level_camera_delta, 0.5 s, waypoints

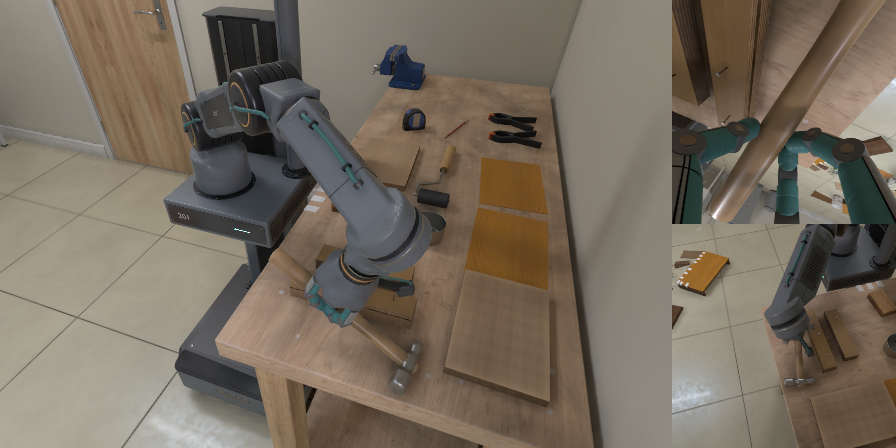R -17 534 443, -31 90 31, -55 10 -83, 16, tips 0 -32 146, 7 6 143, -2 6 145. Camera 1502, 0 63 77, 100 0 0

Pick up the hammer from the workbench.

R480520440494455483511t500535482i469481471m532477463
